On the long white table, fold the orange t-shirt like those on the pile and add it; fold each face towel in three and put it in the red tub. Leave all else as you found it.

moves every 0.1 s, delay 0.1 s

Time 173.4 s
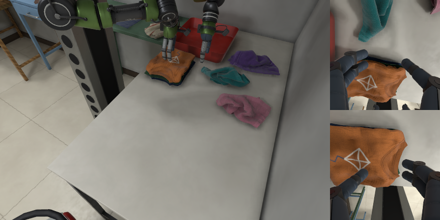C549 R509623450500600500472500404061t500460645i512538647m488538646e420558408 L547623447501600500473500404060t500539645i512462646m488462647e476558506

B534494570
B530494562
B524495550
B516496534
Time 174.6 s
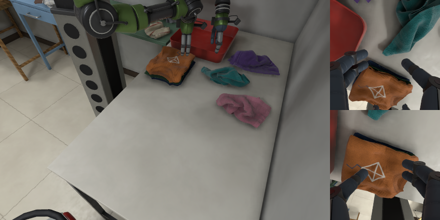C549 R524623459500600500496500400061t500460645i512538647m488538646e451558396 L562623465500600500497500400060t500539645i512462646m488462647e479558505

hold
hold
R499498494500503500500t500494501i500506500m500506501 L502498500499505499500t500506500i500494500m500494500
R501496488500506500500t500486501i500514500m500514501 L506497499499511497500t500515500i500486500m500486500
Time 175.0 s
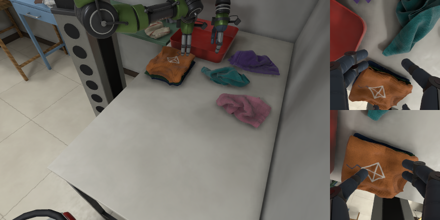C549 R524623459500600500496500400061t500460645i512538647m488538646e451558396 L562623465501600500497500400060t500539645i512462646m488462647e479558505

R503494480500509500500t500478500i500522500m500522500 L512495498498517496500t500522500i500478500m500478500
R504493476500511499500t500479500i500521500m500521500 L514494497498521495500t500521500i500479500m500478500
R504492473500512499500m500514499 L515494497498524494500
R503493473500513499500 L514494497499525494500m500493499
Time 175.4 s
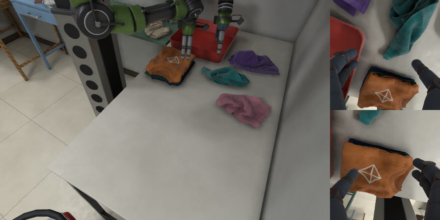C549 R526621453500600500486500401105t500438646i512560647m488560647e448558395 L566622465505600498478499402104t500561646i512440647m488440647e483558504

R503492473500513500500 L515493497499525494500
R503493474500513500500 L515493497499525494500
R504493474500513500500 L516493497500524493500
R504493474500513500500 L515494497500524493500
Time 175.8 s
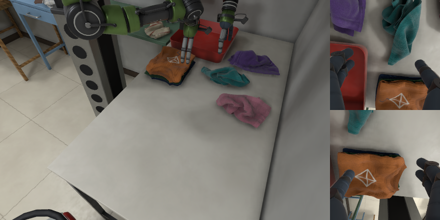C549 R527619444500600500472500404112t500434646i512564647m488564647e443558393 L571620464511599494452500412111t500565645i512436647m488436646e489558503

R504493474499513500500 L515493497501524493500
R505493475499513499500 L515493497501525493500
R504494475499513499500 L515493497501525492500
R505494476500513500500 L515494496502524492500
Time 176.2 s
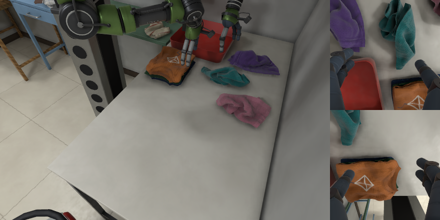C549 R529617436500600500458500409112t500434646i512564647m488564646e440557393 L577618463517598491430506429112t500565645i512436647m488436646e495557501

R505494476500513500500 L514494496502524492500
R505494476500513500500 L514494496503524492500
R505494476499513500500 L515493496503524492500
R505494477499513500500 L514493496503524492500
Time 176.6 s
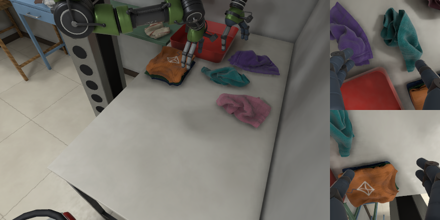C549 R531615428500600500445500417112t500434646i512564647m488564646e437557394 L582616461523597488414514451112t500565645i512436647m488436646e500556500

R505494477499513500500 L515493496504524492500
R505495477500512499500 L514493496504524491500
R506495477500512499500 L515493495505523491500
R506495478500513500500 L514493495505523491500
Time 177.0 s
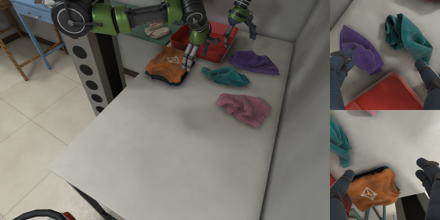C549 R533613420500600500434500425112t500434646i512564647m488564646e436556395 L587614460529595485406525476112t500565645i512436647m488436646e505554498

R506495478500513500500 L514493495505523491500
R506495478500513500500 L515493496505523490500
R507495478499513500500 L515493496506523490500
R507495479499513500500 L514493496506523490500
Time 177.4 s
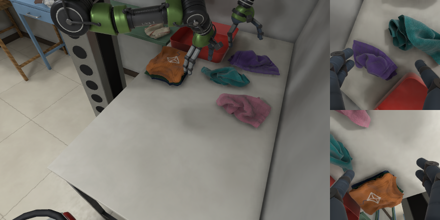C549 R535612413500600501423500436112t500434646i512564647m488564646e435556397 L592612458534592482406535503112t500565645i512436647m488436646e508553496

R507495480499513500500 L514493495507522490500
R506495479500513499500 L514493495507522490500
R505496482500511500500 L513494495507520491500
R504497484500510500500 L510495496506517492500
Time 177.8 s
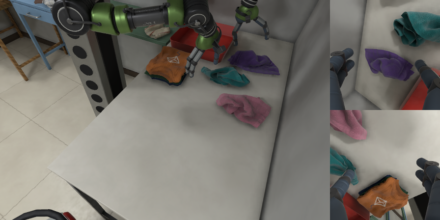C549 R538611406500600500415500448112t500434646i512564647m488564646e436557398 L598610456539590479415544529112t500565645i512436647m488436646e510552494

R503498490 L506496498
L503497499502505497500
hold
hold
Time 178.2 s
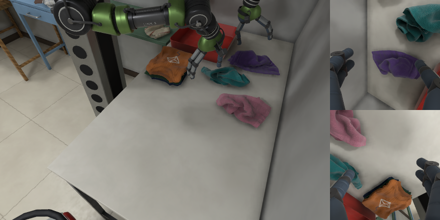C549 R539610403500600500411500454112t500434646i512564647m488564646e437557399 L600609456542588478422547541112t500565645i512436647m488436646e510552493

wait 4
R499499501
hold
hold
R499500501
hold
hold
R501498496500502500500 L498498499502505499500
R504497492500503500500 L498497497505511497500
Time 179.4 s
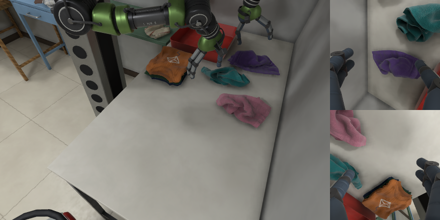C549 R539610403500600500411500454112t500434646i512564647m488564646e437557399 L600609456542588479422547541112t500565645i512436647m488436646e510552493

R507495487500505500500 L497495495508517496500
R508495485500505499500 L496494494510520496500
R509494483500506499500 L496493494510522496500
R510494483499506500500 L496493493511522496500
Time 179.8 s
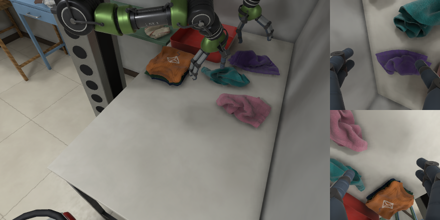C549 R541609399500600500409500458112t500434646i512564647m488564646e439557399 L599607454541589478432545558112t500565645i512436647m488436646e510552492

R510494484499506500500 L496493494511522496500
R511494484499506500500 L496493494511523496500
R511494484500506500500 L496493494511523497500
R511494484500506500500 L495494494511523497500
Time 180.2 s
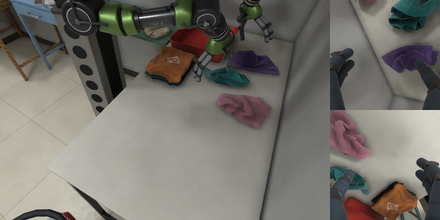C549 R545607394500600500407500464112t500434646i512564647m488564646e442558399 L598605452539589479452540578112t500565645i512436647m488436646e509552490

R511494485500506500500 L495494494511522497500
R511494485500506500500 L495494494511522497500
R511494485500506500500 L496493494511522497500
R512493485500506499500 L496493494510523498500
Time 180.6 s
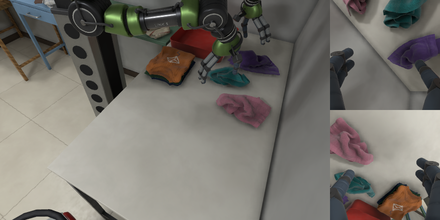C549 R549605388500600500404500471112t500434646i512564647m488564646e447558399 L597604450537591480475530592112t500565645i512436647m488436646e507552489

R512493485499505499500 L495494494510523498500
R513494486499505500500 L494494495510523499500
R513494486500505500500 L493494495511523500500
R513494486500506500500 L494494495511523500500
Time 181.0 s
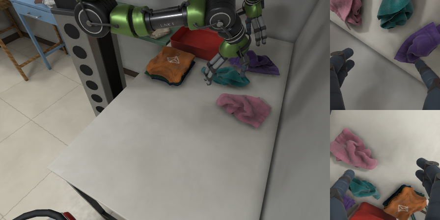C549 R553604384500600500403500477112t500434646i512564647m488564646e451558398 L596602448533592482500519598112t500565645i512436647m488436646e505553488

R513493486500506500500 L493494496511522501500
R513494486500506500500 L492494496510523502500
R513494487500506500500 L491494497510523503500
R513494487500505500500 L491495497509523503500
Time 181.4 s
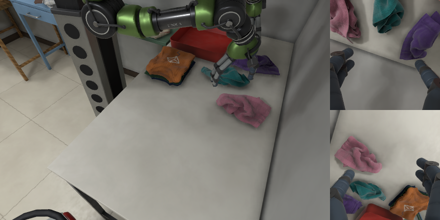C549 R558602379500600500401500483112t500434646i512564647m488564646e457558397 L594600446527595485525508596112t500565645i512436647m488436646e504553488

R514493487499505500500 L490495497509523503500
R514493487499505500500 L490495497509523504500
R513494488499505499500 L491495497508521504500
R511495490500504499500 L493495498507518504500
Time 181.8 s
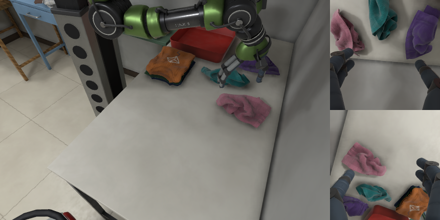C549 R563600374500600500401500489112t500434646i512564647m488564646e462558396 L590599445520597489550500587112t500565645i512436647m488436646e502554488

R507497494500503500500 L495497499505512503500
hold
R500498500500501500500
hold
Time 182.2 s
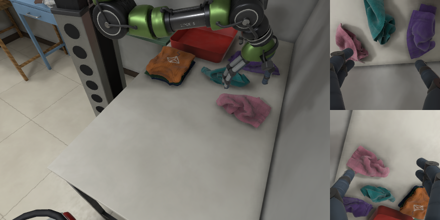C549 R565599372500600500400500492112t500434646i512564647m488564646e466557395 L589598445515599492561497579112t500565645i512436647m488436646e502554488

hold
hold
L500498497501506500500
L500498494502512500500
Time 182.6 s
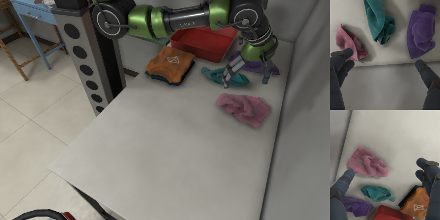C549 R565599372500600500400500493112t500434646i512564647m488564646e465557395 L589598445515599492561497579112t500565645i512436647m488436646e502554488

L501497490503518501500
L502498488504521501500
L502497487504522501500
L502498487504523501500
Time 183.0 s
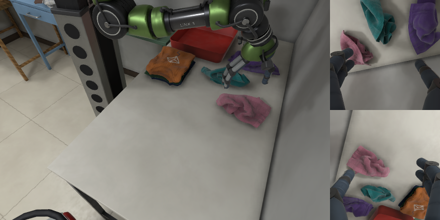C549 R565599372500600500400500493112t500434646i512564647m488564646e465557395 L590597441513599493575495566112t500565645i512436647m488436646e502554487

L502497487504523501500
L502497487504523502500
L503497487504523502500
L503497487503523502500
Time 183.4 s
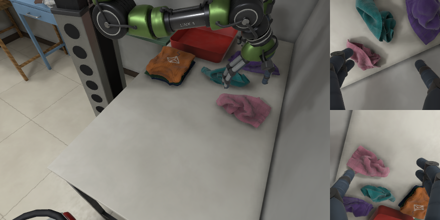C549 R565599372500600500400500493112t500434646i512564647m488564646e465557395 L591597437509599495590494544112t500565645i512436647m488436646e503553486

L503497487503523502500
L502497487502523502500
L502497487502523502500
L502497487502523502500
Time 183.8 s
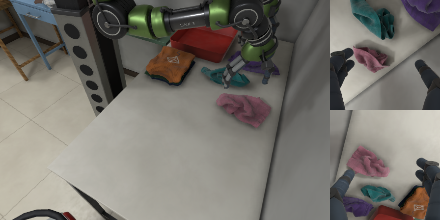C549 R565599372500600500400500493112t500434646i512564647m488564646e465557395 L592596432506600497598495519112t500565645i512436647m488436646e504552485

L502497487502523502500
L502497487502523502500
L502497488502522502500
L502498490501520502500
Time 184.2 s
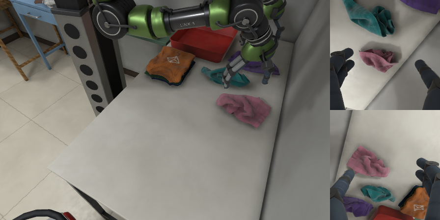C549 R565599372500600500400500493112t500434646i512564647m488564646e465557395 L593595428502600498600498493112t500565645i512436647m488436646e506552484

L501498494501513502500
L500499497500507501500
hold
hold
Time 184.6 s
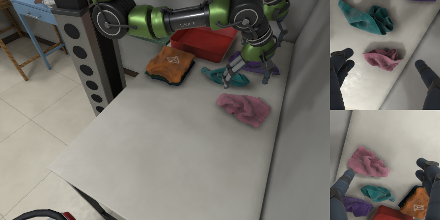C549 R565599372500600500400500493112t500434646i512564647m488564646e465557395 L593595425500600499598500478112t500565645i512436647m488436646e508551483

hold
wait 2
R499501501 L499501501
R499506501e502506500 L499505501e501506499
R499513501e502514500 L499513501e501513499
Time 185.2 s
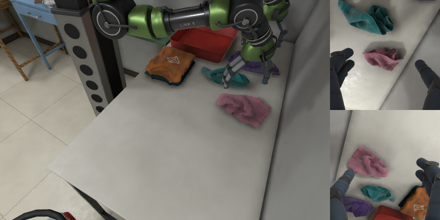C549 R565599372500600500400500493112t500434646i512564647m488564646e465557395 L593595425500600499598500478112t500565645i512436647m488436646e508551483

R499522501e501522500 L499521501e501521499
R499529500e501526500 L499529500e501525499
R499532500e501527500 L499532500e501527499
R499531500e501528500 L499531500e501527499
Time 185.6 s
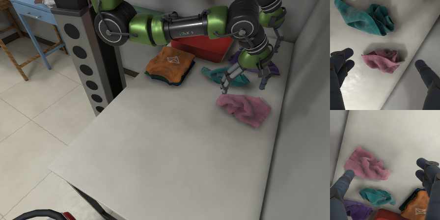C549 R565607372500600500400500493112t500434646i512564647m488564646e465563395 L593603425500600499598500478112t500565645i512436647m488436646e508556483

R499528501e501528500 L499528501e501527499
R499526501e501528500 L499526501e501527499
R499526501e502528500 L499526501e501527499
R499527501e502528500 L499527501e501527499
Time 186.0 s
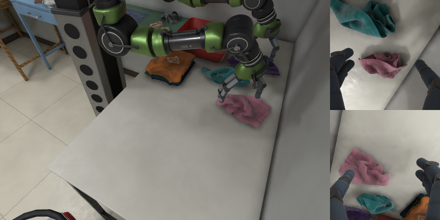C549 R565616372500600500400500493112t500434646i512564647m488564646e465572395 L593612425500600499598500478112t500565645i512436647m488436646e508565483

R499528501e502528500 L499528501e501527499
R500527501e502528500 L499527501e501527499
R500527501e502528500 L499527501e501527499
R499525500e502528499 L499525501e501527499
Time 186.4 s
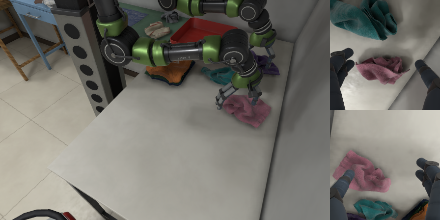C549 R565626372500600500400500493112t500434646i512564647m488564646e465581395 L593622425500600499598500478112t500565645i512436647m488436646e508574483

R499521500e502528499 L499522501e502527499
R499514500e502522499 L499515501e502522499
R499507501
hold
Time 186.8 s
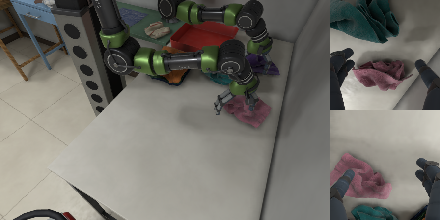C549 R565632372500600500400500493112t500434646i512564647m488564646e465590395 L593628426500600499598500478112t500565645i512436647m488436646e508583483

hold
hold
L495501499498501501500t500492500i500508500m500508500
L490503497495503503500t500488500i500512500m500513500
L483506495491504505500t500488500i500512500m500513500
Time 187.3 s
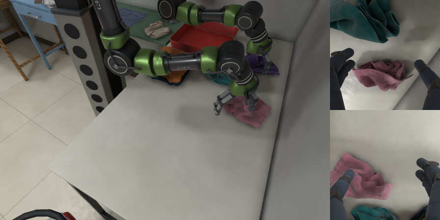C549 R565633372500600500400500493112t500434646i512564647m488564646e465591395 L592629425500600498597500478105t500561646i512440647m488439646e508585483

L478508494488506506500t500488500i500512500m500513500
L474511493485507507500t500488500i500512500m500513500
L472511492483507508500t500488500i500512500m500513500
L471513492482507508500t500488500i500512500m500512500
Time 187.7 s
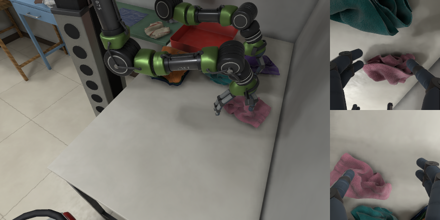C549 R565633372500600500400500493112t500434646i512564647m488564646e465591395 L585632423493599485596503471075t500546646i512454647m488455646e504586486

L471512492482507508500t500488500i500512500m500512500
L472513492482506507500t500488500i500512500m500511500
L473513493481506507500t500497500i500502500m500502500
L474513493482505506500t500492498i500506499m500506499
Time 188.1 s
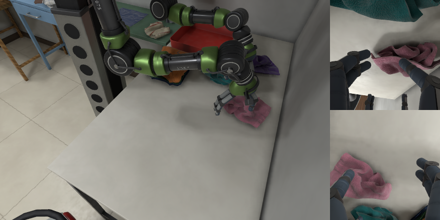C549 R565633372500600500400500493112t500434646i512564647m488564646e465591395 L576636419483593467593504463048t500533646i512468647m488469646e499589492

L476512494483505506500t500498500i500501500m500501500
L479511495485504505500t500492498i500506499m500506499
L484509496488503504500t500500501i500502501m500502501
L490505498t500496500i500503500m500503500
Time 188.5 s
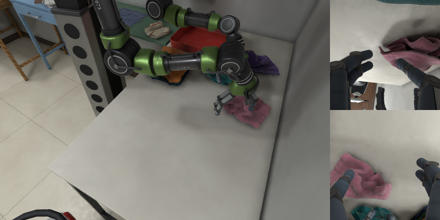C549 R565633372500600500400500493112t500434646i512564647m488564646e465591395 L569639417475584452590503457039t500528645i512471646m488472646e494590496

L495502499496501501500t500502501i500500501m500500501
hold
Lm500499500
hold
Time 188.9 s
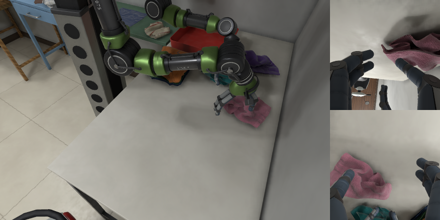C549 R565633372500600500400500493112t500434646i512564647m488564646e465591395 L567640416473581448590502456039t500528645i512472647m488472647e492591497

hold
L499502501t500495500i500506500m500505500
L499504501501498501500
L498507501501497502500
L497509501501496502500i500503499
L497511500501496503500t500493498i500506498m500505499
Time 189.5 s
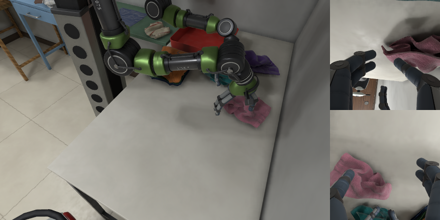C549 R565633372500600500400500493112t500434646i512564647m488564646e465591395 L567642416473581448590503458031t500524645i512476647m488476647e492591497

L496512500502496503500t500499500i500501500m500501500
L497513499502496503500
L496513499502496502500
L496514497501496502500
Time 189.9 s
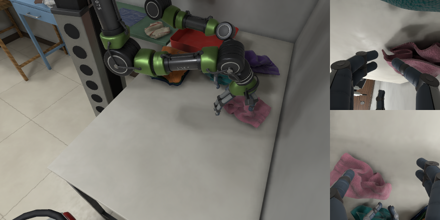C549 R565633372500600500400500493112t500434646i512564647m488564646e465591395 L566646416472581448592507462026t500521645i512479646m488479646e492591497

L494513494501496502500
L493512491501497502500
L493510489
L493508488
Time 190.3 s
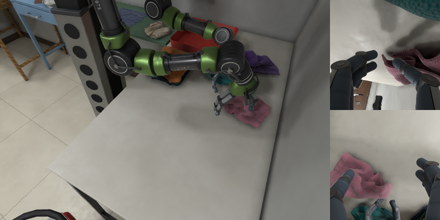C549 R565633372500600500400500493112t500434646i512564647m488564646e465591395 L564650414473581448593510466027t500523645i512478647m488478646e492591497

L492505487
L493503487
L493502488
L494501489
